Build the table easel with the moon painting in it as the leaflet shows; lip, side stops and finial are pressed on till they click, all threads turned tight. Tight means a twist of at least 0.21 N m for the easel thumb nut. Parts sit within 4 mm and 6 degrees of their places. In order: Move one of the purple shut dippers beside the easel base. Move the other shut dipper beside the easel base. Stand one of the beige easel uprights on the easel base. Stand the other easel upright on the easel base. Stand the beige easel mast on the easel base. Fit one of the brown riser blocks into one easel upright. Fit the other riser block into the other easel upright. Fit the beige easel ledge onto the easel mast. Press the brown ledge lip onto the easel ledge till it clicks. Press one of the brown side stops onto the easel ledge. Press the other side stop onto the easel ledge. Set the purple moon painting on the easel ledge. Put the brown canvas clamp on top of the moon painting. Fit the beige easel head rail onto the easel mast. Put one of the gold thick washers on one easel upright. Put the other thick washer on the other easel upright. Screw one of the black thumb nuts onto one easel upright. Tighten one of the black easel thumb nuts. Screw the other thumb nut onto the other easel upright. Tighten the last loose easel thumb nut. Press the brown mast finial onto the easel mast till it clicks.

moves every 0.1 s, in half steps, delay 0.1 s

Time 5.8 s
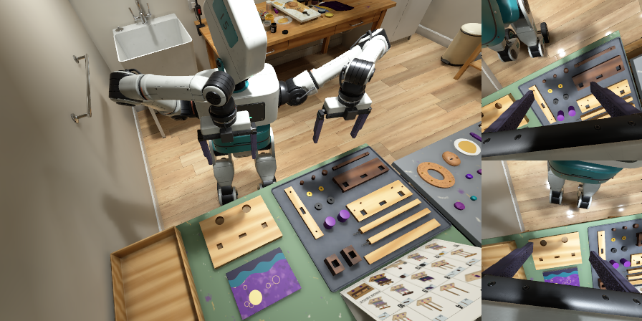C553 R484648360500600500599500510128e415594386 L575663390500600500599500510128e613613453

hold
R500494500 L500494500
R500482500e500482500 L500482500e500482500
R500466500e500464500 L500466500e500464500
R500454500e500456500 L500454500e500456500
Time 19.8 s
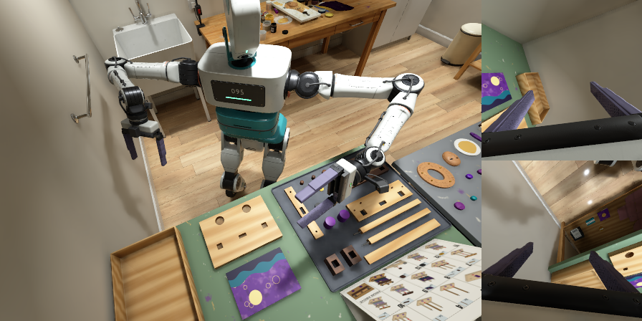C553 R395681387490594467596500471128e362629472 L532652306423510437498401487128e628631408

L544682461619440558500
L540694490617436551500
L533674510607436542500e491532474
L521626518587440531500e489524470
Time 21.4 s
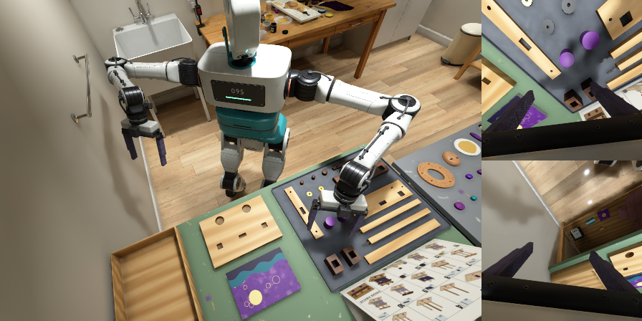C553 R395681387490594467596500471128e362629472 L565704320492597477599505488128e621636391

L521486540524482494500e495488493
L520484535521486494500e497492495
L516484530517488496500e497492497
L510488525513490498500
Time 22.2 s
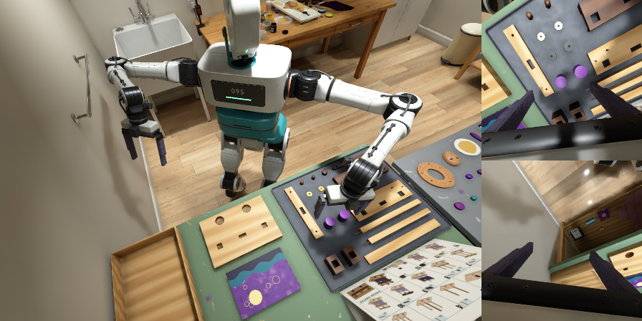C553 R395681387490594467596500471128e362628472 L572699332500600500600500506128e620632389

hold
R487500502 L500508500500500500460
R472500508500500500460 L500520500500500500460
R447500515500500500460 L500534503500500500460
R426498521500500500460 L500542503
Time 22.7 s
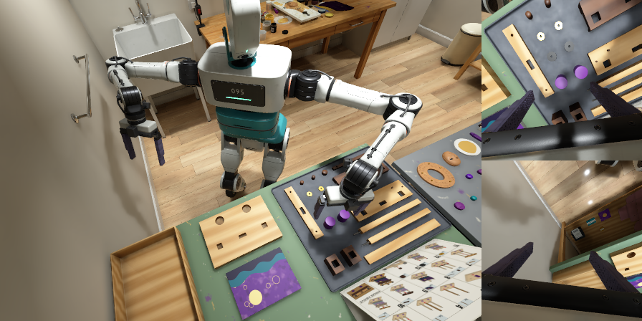C553 R391681388490594467596500472128e362631477 L571702332500600500600500506128e620633389

R408498527 L500534500500500500500
R401500528502500501460 L500524500
R406500527502500501460 L500512500
R417498523499502502460 L500504500500500500460
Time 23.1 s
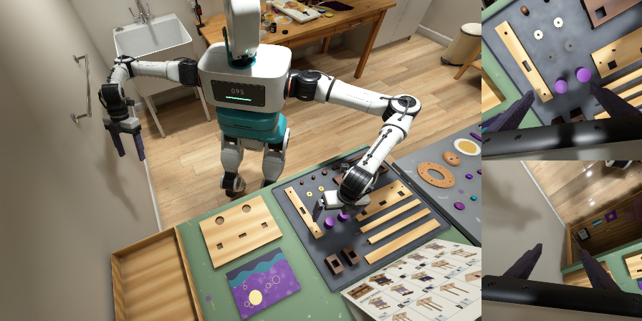C553 R371680394491594467596499472088e365636489 L572709332500600500600500506107e620634389

R440498517499502502460 L500500500500500500460
R465500510502500501460 L500500500500500500468
R485500503502500501475
hold
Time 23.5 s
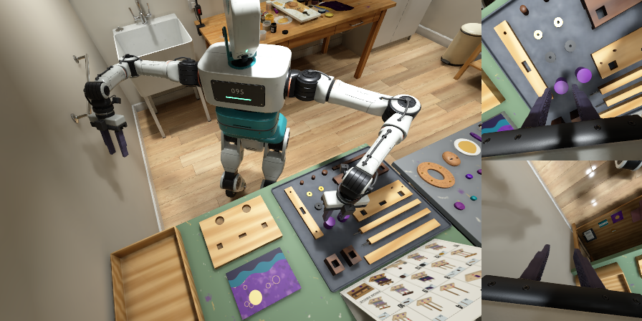C553 R359680398491594467596499472040e366638492 L572709332500600500600500506046e620634389

hold
hold
R500500500
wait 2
L498510499
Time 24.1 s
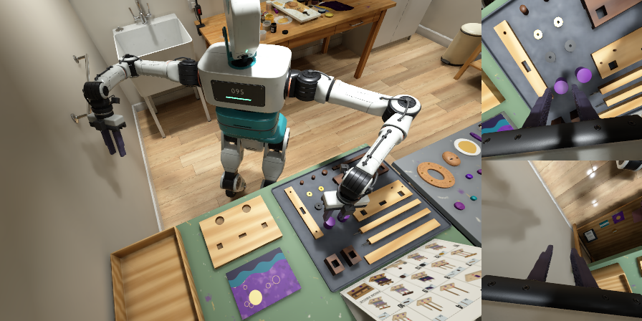C553 R359680398490594467596500472040e366638492 L572709332500600500600500506046e620634389

L498522499
L498536499
L498542499
L500534500
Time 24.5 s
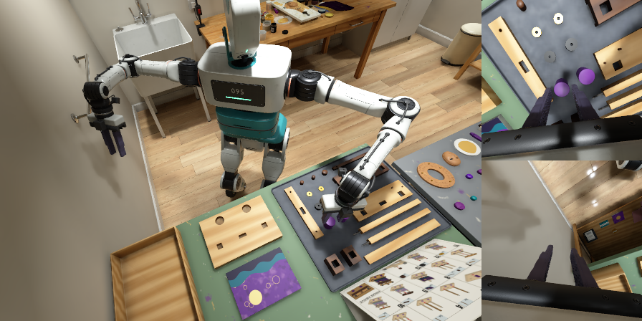C553 R359680398490594467596500472040e366638492 L571716332500600500600500506046e619636388

L500522500
L500514500
L500510500
hold
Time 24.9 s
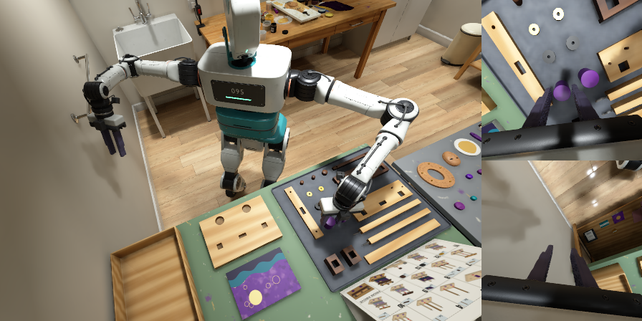C553 R359680398490594467596500472040e366638492 L571720332500600500600500506046e619636387

L500502500
hold
hold
L500500500500500500484
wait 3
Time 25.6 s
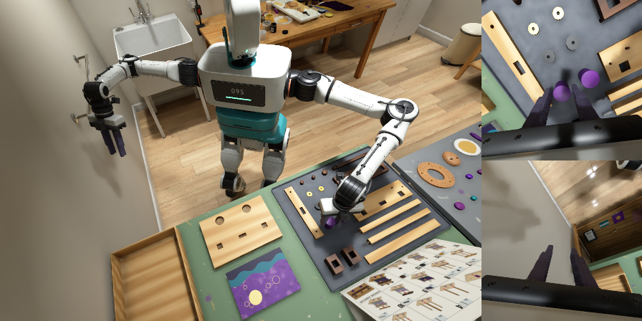C553 R359680398490594467596500472040e366638492 L571720332500600500600500506040e619637387

hold
hold
L500498500
L500484500500500500494
L497468500
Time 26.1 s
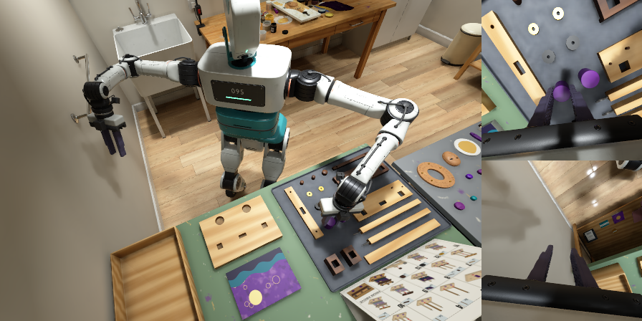C553 R359680398490594467596500472040e366638492 L571720332500600500600500506035e619637387

L487458502502504501500
Re499500502 L472454502502510501500e492484488
L443462501502512501500
L419470502502512501500
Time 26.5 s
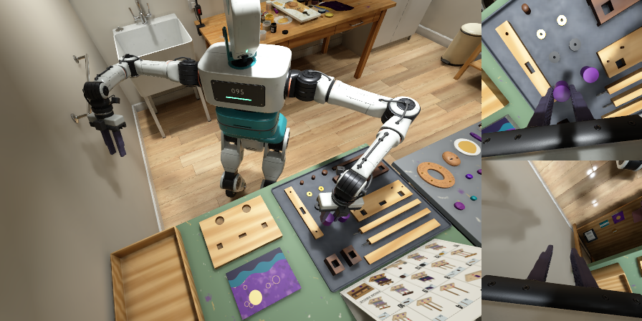C553 R359680398490594467596500472040e366638492 L564710332499600501600501500035e617634385

L404478504502512501500
L398482505502512501500
L395484505500512500500e440486441
L395486505500510500500
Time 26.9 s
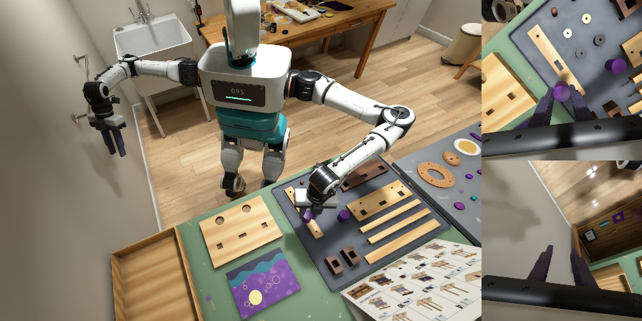C553 R359680398490594467596500472040e366638492 L542705333499600502600501491035e606632373

L397490503499510502500
L397492503500510503500
L395492505500510500500
L394494503500510500500e413488457
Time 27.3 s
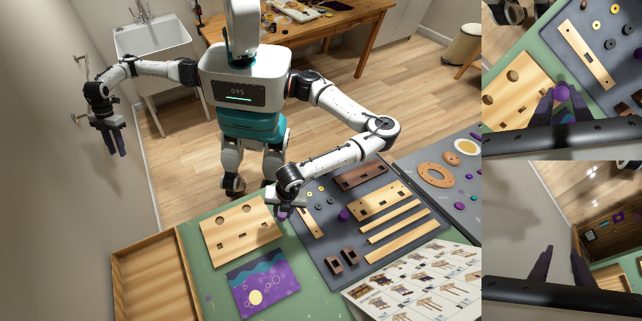C553 R359680398490594467596500472040e366638492 L519703335500600502599501483035e589630361

L394496503499510502500
L397496503499510502500
L397496503499508502500
L395498502499508502500
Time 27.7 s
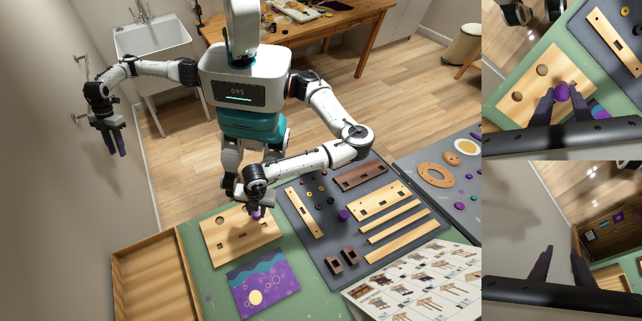C553 R359680398490594467596500472040e366638492 L498702336500600502597500477035e573629356

L395502502497510500500
L397504503497512500500e400498496
L402508503499510502500
L414512502499510502500
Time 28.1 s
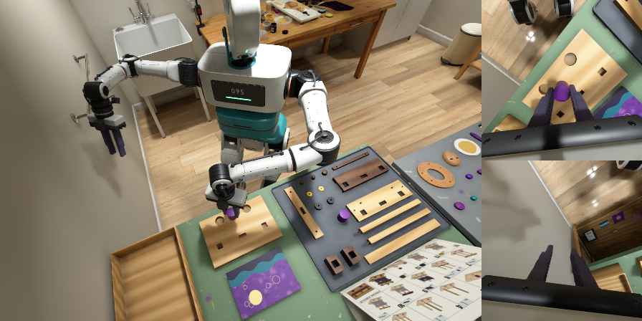C553 R359680398490594467596500472040e366637492 L473703337501600501595500469035e545630354

L439524503499510502500
L465532501499508502500
L486536498
L496534499
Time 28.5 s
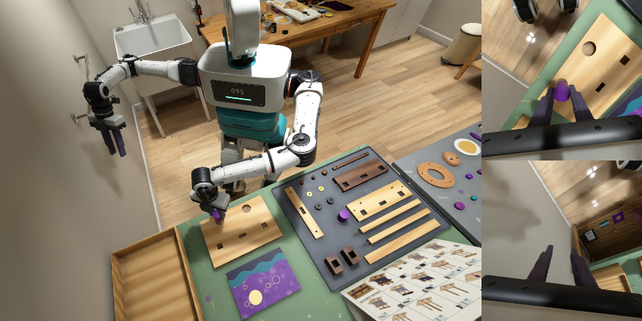C553 R359680398490594467596500472040e366637492 L463710338500600501593500464035e536634355

L501522498
hold
hold
hold
L500500500
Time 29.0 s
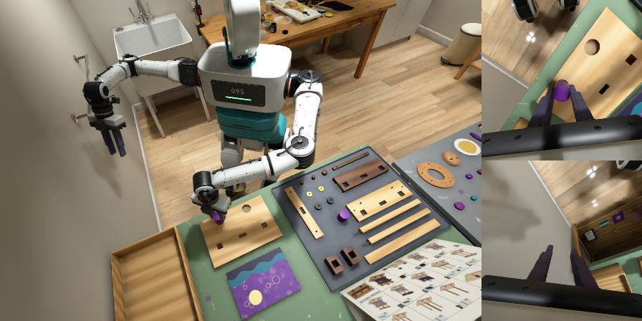C553 R359680398490594467596500472040e366637492 L463713338500600501593500464035e536636355

L500504500
L500508500
L500512500
L500512500
L502510501
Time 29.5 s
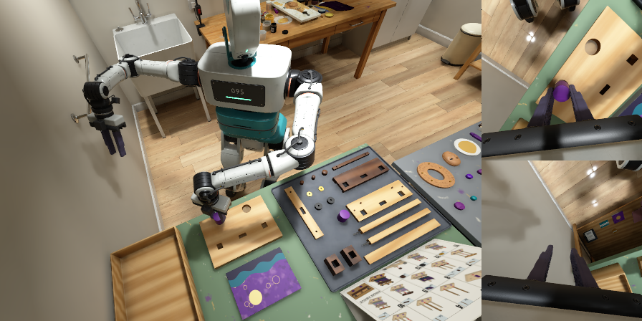C553 R359680398490594467596500472040e366637492 L463715338500600501593500464035e536637356

L502510501
L500512500
L500512500
L500510500497500500500
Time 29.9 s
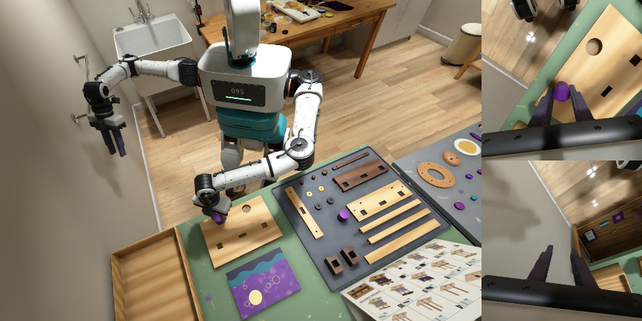C553 R359680398490594467596500472040e366637492 L464717338500600501593500464035e536638356

L500510500e496498499
L500510500500500500500e497500500
L500510500e494502500
L500508500
